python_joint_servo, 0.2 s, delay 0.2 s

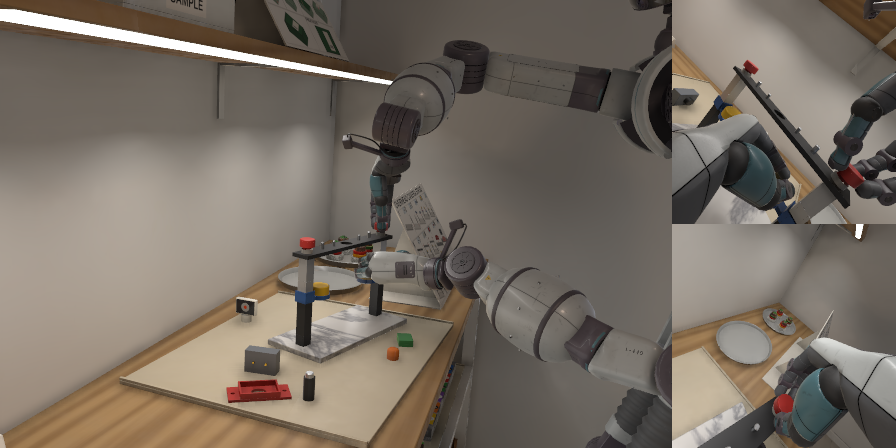R joints 112 6 -111 93 88 -105 162, 619 79 1059, -1 1 -100, 22 -98 -1, 20, tips 18 38 152, 33 76 154, 8 80 154. L joints 8 32 -22 121 -12 -32 121, 626 124 968, 60 -76 -27, -79 -62 -1, 0, tips 22 -46 154, 24 -71 155, 8 -54 93. Torso joints 545. Base. Camera 304 1468 1327, 28 -94 -19, -95 -30 5
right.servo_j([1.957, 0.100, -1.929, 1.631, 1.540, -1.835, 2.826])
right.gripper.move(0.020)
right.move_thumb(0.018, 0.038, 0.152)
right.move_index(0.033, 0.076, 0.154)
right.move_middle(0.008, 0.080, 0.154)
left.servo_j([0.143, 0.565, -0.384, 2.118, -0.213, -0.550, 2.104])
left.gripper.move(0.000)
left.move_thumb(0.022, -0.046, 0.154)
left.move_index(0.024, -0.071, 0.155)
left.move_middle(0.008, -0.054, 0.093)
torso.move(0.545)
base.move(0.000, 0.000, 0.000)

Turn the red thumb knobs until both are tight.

right.servo_j([1.966, 0.113, -1.940, 1.675, 1.477, -1.802, 2.737])
right.move_thumb(0.018, 0.037, 0.152)
right.move_middle(0.008, 0.081, 0.154)
left.servo_j([0.145, 0.565, -0.384, 2.117, -0.212, -0.550, 2.104])
left.move_thumb(0.021, -0.045, 0.153)
left.move_index(0.025, -0.071, 0.155)
